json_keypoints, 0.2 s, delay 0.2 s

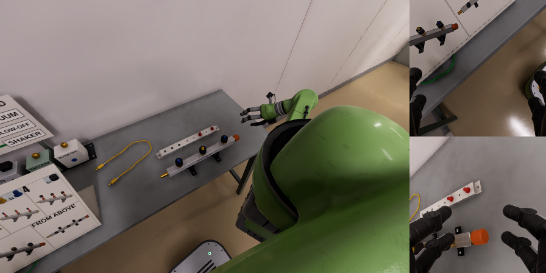R 425 -562 152, 63 34 -70, -23 -77 -59, 60, tips 19 -38 147, 18 38 147, -18 38 147, -18 -38 146. L 347 430 109, 50 -35 -79, -73 -66 -18, 126, tips 18 74 147, 18 -74 147, -18 -74 147, -18 74 147. Base. Head -37 52. Camera 92 -46 753, 49 -37 -79, -60 -80 0
{"right": {"points": [349.2, -603.3, 236.0, 433.8, -531.3, 175.7, 415.4, -592.8, 128.7], "thumb": [18.8, -37.8, 146.5], "index": [18.4, 37.7, 146.7], "middle": [-18.4, 37.6, 146.6], "ring": [-18.4, -37.8, 146.4]}, "left": {"points": [286.1, 471.9, 204.1, 293.2, 382.4, 96.1, 400.2, 478.3, 122.3], "thumb": [18.4, 74.0, 146.6], "index": [18.4, -74.1, 146.5], "middle": [-18.4, -74.1, 146.5], "ring": [-18.4, 74.1, 146.5]}, "base": [0.0, 0.0, 0.000], "head": [-0.648, 0.905]}

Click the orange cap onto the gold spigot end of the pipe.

{"done": true}
